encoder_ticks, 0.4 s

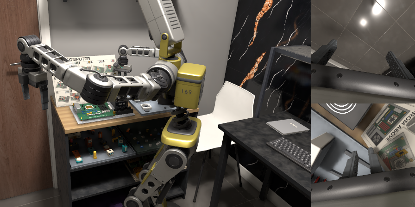R joints 59 71 -61 95 80 -90 107, 430 -412 122, 1 0 -100, 100 7 1, 23. L joints 122 68 -102 81 -81 109 -98, 432 444 332, 0 0 -100, -92 38 0, 110. Torso joints 407. Base. Camera -227 1270 798, 22 -88 -41, -96 -27 7
2721,2854,1359,3125,2960,1019,3266,23,3433,2818,883,2974,1131,3284,928,110,407,0,0,2048

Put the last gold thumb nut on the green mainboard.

2672,2966,1360,3152,3004,1079,2998,23,3433,2818,883,2974,1131,3284,928,110,407,0,0,2048
